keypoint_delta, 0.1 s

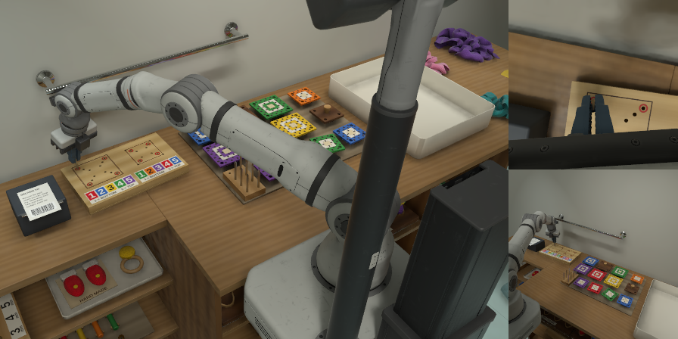R -471 923 1141, -23 95 20, 64 0 77, 5. Base. Camera 994, 1 64 77, 100 -2 0

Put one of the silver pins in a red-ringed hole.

R499500501494501489509501508 B500500500
